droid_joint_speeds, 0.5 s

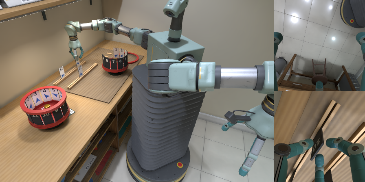R joints 97 71 -101 59 -119 105 0, 452 -643 104, 0 0 -100, -71 71 0, 30, tips 0 -22 147, 20 11 147, -20 12 146. L joints 116 22 59 103 -72 -129 2, 164 587 340, 0 0 -100, 0 -100 0, 142, tips 0 82 147, 71 -41 147, -71 -41 147. Torso joints 319. Base. Camera 587 713 759, -36 -71 -61, -90 43 3

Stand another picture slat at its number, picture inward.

[0.00, 0.01, 0.01, 0.01, 0.01, -0.01, 0.00, 0.93, 0.000, 0.020, 0.000, -0.015, -0.009, 0.000, 0.013, -0.008, 0.000, 0.00, 0.00, 0.00, 0.00, 0.00, 0.00, 0.00, 0.00, 0.000, 0.000, 0.000, 0.000, 0.000, 0.000, 0.000, 0.000, 0.000, 0.000, 0.000, 0.000, 0.000]
